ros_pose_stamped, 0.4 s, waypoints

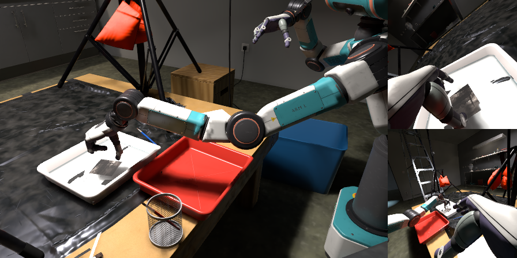R 479 -19 349, -27 72 -64, 83 51 22, 93, tips 15 -10 122, 21 103 119, 4 105 123, -13 105 119, -28 101 98. L 800 537 60, 5 2 -100, -94 -35 -5, 48, tips 15 -1 122, 21 -93 122, 6 -36 87, -8 -31 78, -18 -33 70. Camera 158 1019 558, 47 -74 -48, -85 -53 0
right_pose: {position: {x: 0.4794, y: -0.0193, z: 0.3492}, orientation: {x: -0.401, y: -0.810, z: -0.292, w: 0.311}}
right_gripper: {position: 0.0931}
right_thumb: {thumb_x: 0.0148, thumb_y: -0.0097, thumb_z: 0.1220}
right_index: {index_x: 0.0213, index_y: 0.1034, index_z: 0.1191}
right_middle: {middle_x: 0.0039, middle_y: 0.1051, middle_z: 0.1229}
right_ring: {ring_x: -0.0126, ring_y: 0.1054, ring_z: 0.1195}
right_little: {little_x: -0.0284, little_y: 0.1015, little_z: 0.0984}
left_pose: {position: {x: 0.7996, y: 0.5365, z: 0.0597}, orientation: {x: -0.821, y: 0.570, z: -0.016, w: 0.021}}
left_gripper: {position: 0.0480}
left_thumb: {thumb_x: 0.0152, thumb_y: -0.0014, thumb_z: 0.1222}
left_index: {index_x: 0.0212, index_y: -0.0926, index_z: 0.1221}
left_middle: {middle_x: 0.0065, middle_y: -0.0362, middle_z: 0.0871}
left_ring: {ring_x: -0.0082, ring_y: -0.0313, ring_z: 0.0782}
left_little: {little_x: -0.0183, little_y: -0.0325, little_z: 0.0702}

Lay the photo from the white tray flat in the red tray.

left_pose: {position: {x: 0.7992, y: 0.5393, z: 0.0453}, orientation: {x: -0.819, y: 0.574, z: -0.004, w: 0.005}}
left_gripper: {position: 0.0482}
left_thumb: {thumb_x: 0.0152, thumb_y: -0.0016, thumb_z: 0.1222}
left_index: {index_x: 0.0212, index_y: -0.0936, index_z: 0.1221}
left_ring: {ring_x: -0.0082, ring_y: -0.0312, ring_z: 0.0781}
left_little: {little_x: -0.0174, little_y: -0.0324, little_z: 0.0702}
